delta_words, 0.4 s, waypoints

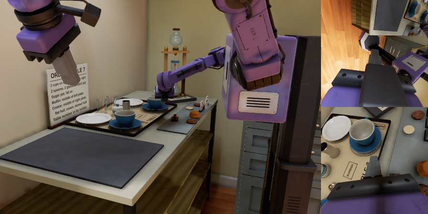R 23 375 1480, -4 68 73, 100 -1 6, 0. L -172 97 553, 15 85 51, 35 -53 77, 0. Base. Camera 464, 1 26 96, 100 -2 0

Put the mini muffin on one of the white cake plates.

R right 32 down 4 away 1 tipnear 17 tipright 1 open 1 L right 0 open 1 B500500500
